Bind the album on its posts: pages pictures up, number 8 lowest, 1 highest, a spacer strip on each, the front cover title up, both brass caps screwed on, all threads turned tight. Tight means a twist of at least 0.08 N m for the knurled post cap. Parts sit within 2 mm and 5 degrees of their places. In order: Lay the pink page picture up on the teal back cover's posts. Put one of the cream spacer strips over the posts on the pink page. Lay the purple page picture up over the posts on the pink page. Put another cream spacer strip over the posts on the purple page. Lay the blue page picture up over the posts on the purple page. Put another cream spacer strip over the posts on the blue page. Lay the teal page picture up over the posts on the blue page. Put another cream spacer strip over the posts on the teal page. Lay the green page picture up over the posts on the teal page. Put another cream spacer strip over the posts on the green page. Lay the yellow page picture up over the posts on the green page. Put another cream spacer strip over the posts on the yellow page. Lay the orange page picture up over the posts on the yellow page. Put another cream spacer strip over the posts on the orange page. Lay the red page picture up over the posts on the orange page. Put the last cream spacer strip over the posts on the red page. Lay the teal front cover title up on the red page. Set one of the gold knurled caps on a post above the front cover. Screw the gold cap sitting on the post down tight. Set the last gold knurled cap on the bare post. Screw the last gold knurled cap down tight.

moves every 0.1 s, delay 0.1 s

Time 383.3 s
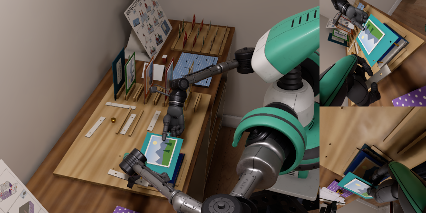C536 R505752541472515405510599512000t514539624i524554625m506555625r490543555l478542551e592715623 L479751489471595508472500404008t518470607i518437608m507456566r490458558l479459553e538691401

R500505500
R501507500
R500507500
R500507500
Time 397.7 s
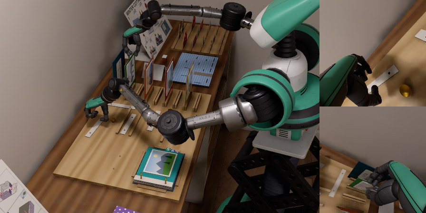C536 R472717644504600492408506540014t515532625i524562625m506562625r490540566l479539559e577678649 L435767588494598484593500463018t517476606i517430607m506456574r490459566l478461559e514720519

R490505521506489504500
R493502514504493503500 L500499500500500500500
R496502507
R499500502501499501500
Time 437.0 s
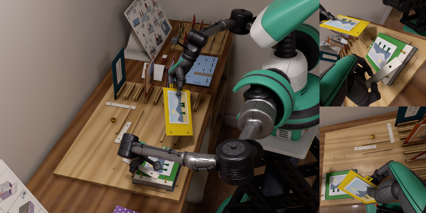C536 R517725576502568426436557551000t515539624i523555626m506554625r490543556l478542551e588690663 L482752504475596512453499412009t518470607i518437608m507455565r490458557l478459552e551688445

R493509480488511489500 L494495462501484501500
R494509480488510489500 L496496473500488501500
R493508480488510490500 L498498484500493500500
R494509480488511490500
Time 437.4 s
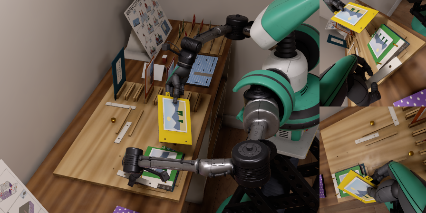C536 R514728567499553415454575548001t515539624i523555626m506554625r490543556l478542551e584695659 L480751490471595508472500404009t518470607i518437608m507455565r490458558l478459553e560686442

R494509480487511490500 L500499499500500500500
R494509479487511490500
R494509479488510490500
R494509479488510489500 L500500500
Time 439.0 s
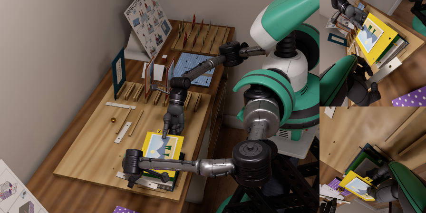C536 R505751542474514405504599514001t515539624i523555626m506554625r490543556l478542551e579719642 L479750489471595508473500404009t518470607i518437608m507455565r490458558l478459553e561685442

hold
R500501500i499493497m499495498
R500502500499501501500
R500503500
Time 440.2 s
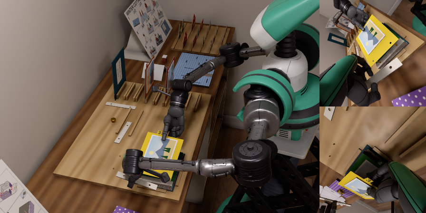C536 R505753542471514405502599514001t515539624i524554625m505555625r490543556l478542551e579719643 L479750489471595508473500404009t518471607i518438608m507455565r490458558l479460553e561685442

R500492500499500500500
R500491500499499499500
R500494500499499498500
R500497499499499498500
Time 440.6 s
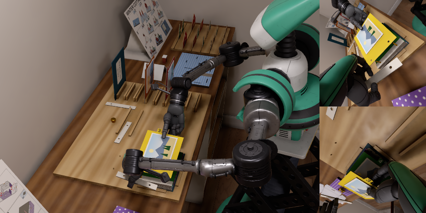C536 R505750542472514405503599513001t515539624i524554625m505555625r490543556l478542551e579719643 L479750489471595508473500404009t518471607i518438608m507455565r490458558l479460553e561685442

R500501500
R500502500499499499500
R500502500
hold
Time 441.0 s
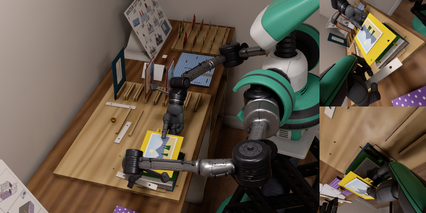C536 R505750542473513405505599512001t515539624i524554625m505555625r490543556l478542551e579719642 L479750489471595508473500404009t518471607i518438608m507455565r490458558l479460553e561685442

R500500500
hold
hold
R500500500
R500501500
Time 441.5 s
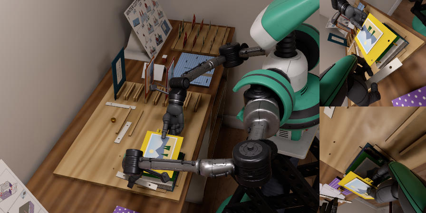C536 R505750542473513404505599512001t515539624i524554625m505555625r490543556l478542551e579719642 L479750489471595508473500404009t518471607i518438608m507455565r490458558l479460553e561685442

R501503500
R501505500
R501506500
R500506500
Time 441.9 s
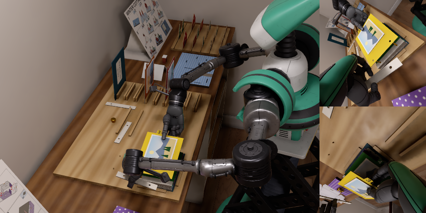C536 R505752542473513405505599512001t515539624i524554625m505555625r490543556l478542551e579720642 L479750489471595508473500404009t518471607i518438608m507455565r490458558l479460553e561685442

R500507500
R500507500
R500507500
R500507500
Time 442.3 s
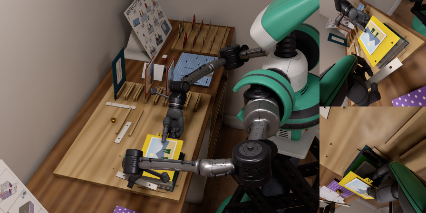C536 R505755541473513404505599512001t515539624i524554625m505555625r490543556l478542551e579721641 L479750489471595508473500404009t518471607i518438608m507455565r490458558l479460553e561685442

R500506500
R501504500
Re499497501
R500500501
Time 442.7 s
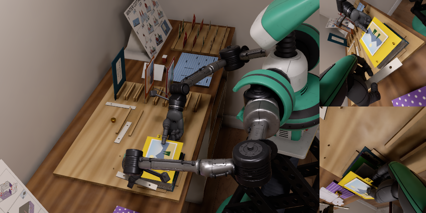C536 R505757541473513404505599512001t515539624i524554625m505555625r490543556l478542551e580723641 L479750489471595508473500404009t518471607i518438608m507455565r490458558l479460553e561685442

hold
hold
hold
R500500499503500500500
R500500499506500499500t501510497i499496499m500497499
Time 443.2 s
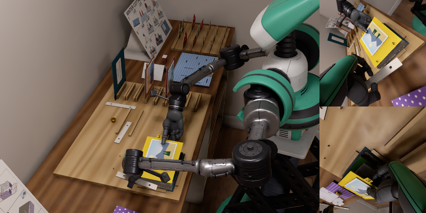C536 R505757542473513404505599512001t515539624i524554625m505555625r490543556l478542551e579722641 L479751489471595508473500404009t518471607i518438608m507455565r490458558l479460553e561685442

R501500498510500497500t500503499i500499500m500499500
R501501499514500496500t500499500i500501500m500501500
R500502499516499496500t500499500
R500503500518499496500t500498500i500502500m500502500
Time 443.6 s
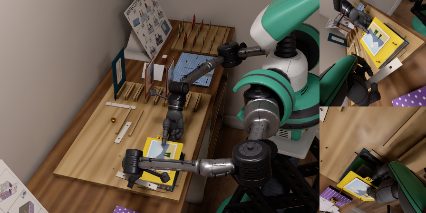C536 R505758541474526407508596525002t515538624i524555626m506555626r490543556l478542551e576717639 L479750489471595508473500404009t518471607i518438608m507455565r490458558l479460553e561685442

R500503500519500495500t500498500i500502500m500502500
R500503500519500495500t500495500i500505500m500505500r500499501l500499501
R500503500518500495500r500499502
R501503501518500496500r500498506l500499504
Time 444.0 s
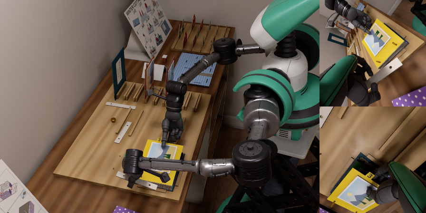C536 R505760542477551417514586549009t515535624i524558625m506559625r490543556l478541551e569708631 L479750489471595508473500404009t518471607i518438608m507455565r490458558l479460553e561685442

R502501505516500497500i500501500m501501500r500499504
R503500510513500497500l501499506e496496489 L501500501
R505497519508500498500r500498503 L505501505500500499500
R507493525r500498503l501499504 L512504509500500498500
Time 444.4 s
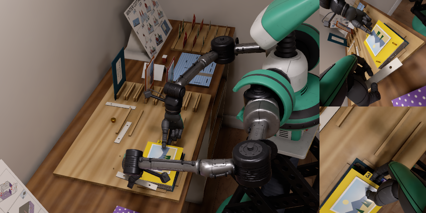C536 R506762544480569431518572567014t515532624i524561626m506561626r490541561l478540556e566703623 L480751489471595508473500404009t518471607i518438608m507455565r490458558l479460553e561685442

R508482530501500500500r500499503l500500502 L522508517499500496500
R509473530l500500501 L530512524498500494500
R508465529r500501501 L534513526498499493500
R507464526r500501501 L533513525499499494500
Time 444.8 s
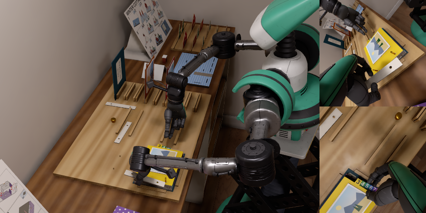C536 R509755556481572433519570569014t515532624i524561625m507562626r490539565l479539559e569701633 L488754495477597507473500404009t518471607i518438608m507455565r490458558l479460553e563684441

R505471519r500501501 L526510520499500495500
R503481512 L517506513500500496500
R501490505 L508503506500500498500
hold
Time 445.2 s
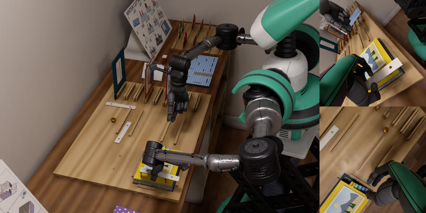C536 R511743564481571433519570569014t515532624i524561625m507562626r490540566l479539560e571697641 L499758503484599505474500404009t518471607i518438608m507455565r490458558l479460553e565683441

hold
hold
L500500501500500499500
L500501501
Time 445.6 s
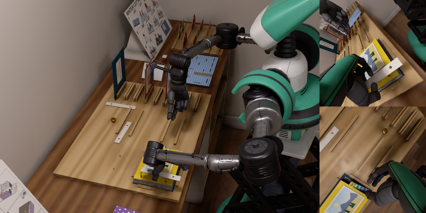C536 R511743564481572433519570569014t515532624i524561625m507562626r490540566l479539560e571696641 L499759504484599505474501404009t518471607i518438608m507455565r490458558l479460553e565683441

L500502501499500497500
L501503500499500496500
L501504501499501496500
L500505501
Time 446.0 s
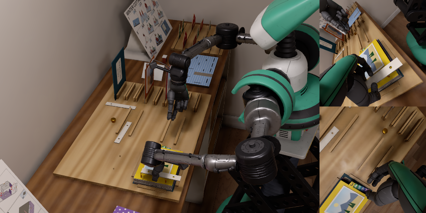C536 R511743564481572433519570569014t515532624i524561625m507562626r490540566l479539560e571696641 L500760504489599504474501404009t518471607i518438608m507455565r490458558l479460553e563683442

L500506500499500499500
L501507500
L501507500
L500507500
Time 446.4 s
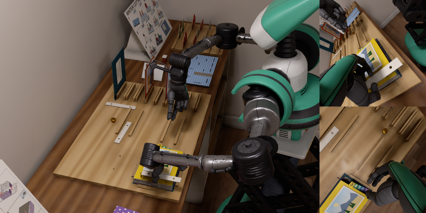C536 R511743564481572433519570569014t515532624i524561625m507562626r490540566l479539560e571696641 L500763504490599503473500404009t518471607i518438608m507455565r490458558l479460553e561683442

L500506500
L500504500
Lt500497498
Ll500499499
Lt500496498i501505498m500500499r500500499
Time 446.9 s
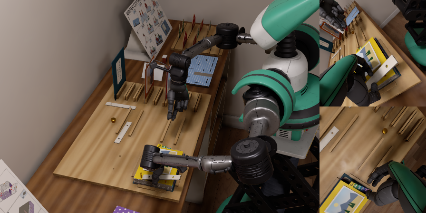C536 R511743564481572433519570569014t515532624i524561625m507562626r490540566l479539560e571696641 L500764504490599503473500404009t518470607i518438608m507455565r490458558l479459553e560684442

Lt500495498i501506498m500500498r499500498l500499498
Lt500494497i501507497
Li501508497r500499498
Lm500500499
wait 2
L500501500
L500500500
L500497500
L500493500
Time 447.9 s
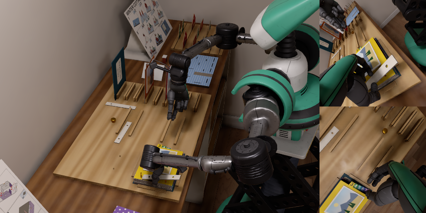C536 R511743564481572433519570569014t515532624i524561625m507562626r490540566l479539560e571696641 L500764504490599503473500404009t517470607i518438608m507455563r490457556l478458551e560684442

L500490500
L500489500
L500491500
L500494500
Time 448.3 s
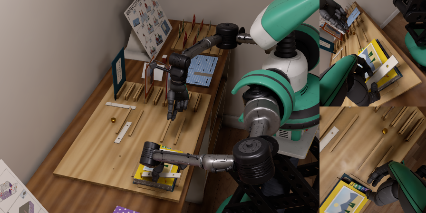C536 R511743564481572433519570569014t515532624i524561625m507562626r490540566l479539560e571696641 L500760504490599503473500404009t517470607i518438608m507455563r490457556l478458551e562683442

hold
hold
hold
L500497500
L500495500
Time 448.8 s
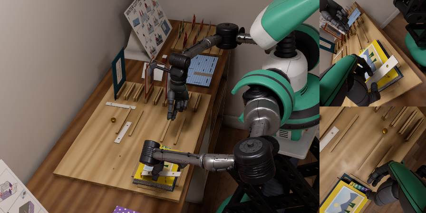C536 R511743564481572433519570569014t515532624i524561625m507562626r490540566l479539560e571696641 L500759504490599503473500404009t517470607i518438608m507455563r490457556l478458551e562683442

L500491501
L500489501
L500489500501500501500e506502498
L501491499501500503500
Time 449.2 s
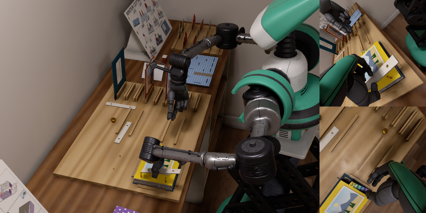C536 R511743564481572433519570569014t515532624i524561625m507562626r490540566l479539560e571696641 L500756504490599503473500404009t517470607i518438608m507455563r490457556l478458551e563682442

L501495500502500506500
L501500500502500508500
L501503500502500509500
L501505500503500509500
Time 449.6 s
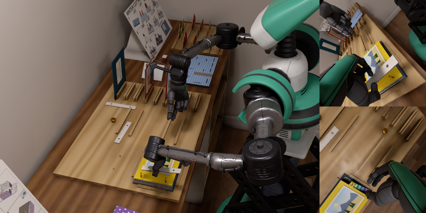C536 R511743564481572433519570569014t515532624i524561625m507562626r490540566l479539560e572696641 L500754504481598506473500404009t517470607i518438608m507455563r490457556l478458551e567683441

L501506500503500508500
L501507500502500507500
L501507500
L500505500
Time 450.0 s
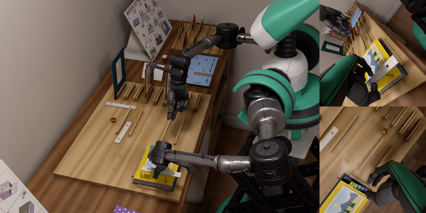C536 R511743564481572433519570569014t515532624i524561625m507562626r490540566l479539560e572696641 L499757504471595509473501404009t517470607i518438608m507455563r490457556l478458551e572683440

L500503500
hold
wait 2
L500500500500500501500
L500501500
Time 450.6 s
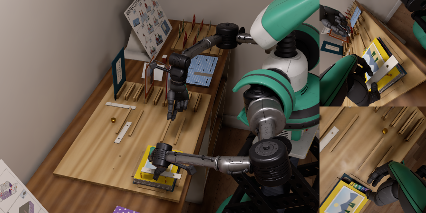C536 R511743564481572433519570569014t515532624i524561625m507562626r490540566l479539560e572696641 L499758504471595509473501404009t517470607i518438608m507455563r490457556l478458551e572683440

L501503499
L501504499
L500505499
L500506500
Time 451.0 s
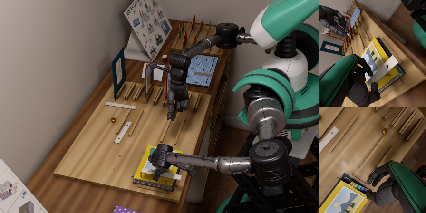C536 R511743564481572433519570569014t515532624i524561625m507562626r490540566l479539560e572696641 L500759504470595509473500404009t517470607i518438608m507455563r490457556l478458551e572683440

L501507500
L501507500
L500507500500500501500
L500507500
